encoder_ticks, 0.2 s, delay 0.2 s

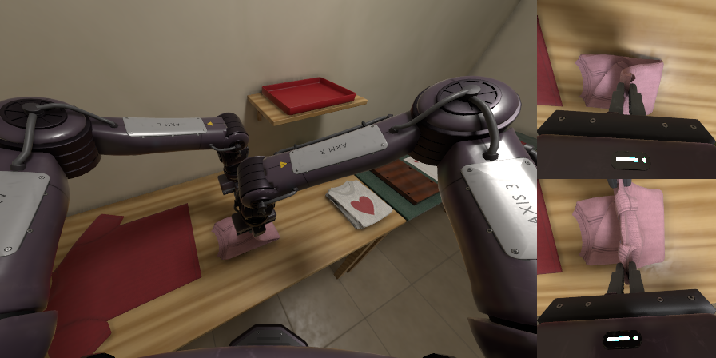R joints 110 7 -113 108 -61 -2 -14, 424 51 136, 24 11 -96, 42 -91 0, 7. L joints 106 20 -117 83 -70 17 -2, 539 103 135, 0 0 -100, 42 -91 0, 8. Torso joints 730. Base. Head 0 45. Camera 137 2 644, 70 0 -71, 0 -100 0
3298,2128,766,3281,1353,2021,1889,7,3259,2270,712,2997,1253,2247,2027,8,730,0,0,2048,2049,2561

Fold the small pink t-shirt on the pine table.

3298,2128,766,3281,1353,2022,1889,8,3258,2269,712,2996,1253,2247,2027,6,730,0,0,2048,2048,2561
